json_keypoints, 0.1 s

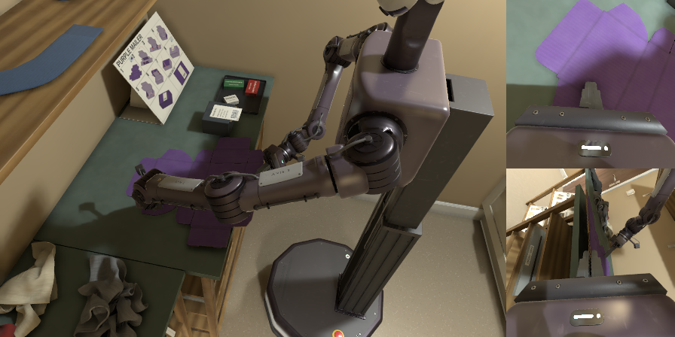R 361 -45 848, 52 83 -21, 33 4 94, 3. L 657 110 818, 22 -55 -81, -82 -55 15, 0. Base. Camera 185 756 1823, 15 -64 -75, -96 -27 4
{"right": {"points": [299.1, -144.1, 873.4, 357.3, -45.0, 837.2, 364.8, -44.1, 858.6]}, "left": {"points": [631.0, 175.3, 915.3, 649.1, 104.1, 819.9, 665.5, 115.0, 816.9]}, "base": [0.0, 0.0, 0.000]}

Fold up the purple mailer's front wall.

{"right": {"points": [331.1, -140.2, 936.9, 377.0, -41.9, 884.7, 388.5, -40.7, 901.0]}, "left": {"points": [630.0, 174.8, 911.2, 647.3, 103.9, 815.4, 663.7, 114.9, 812.3]}, "base": [0.1, 0.0, 0.000]}
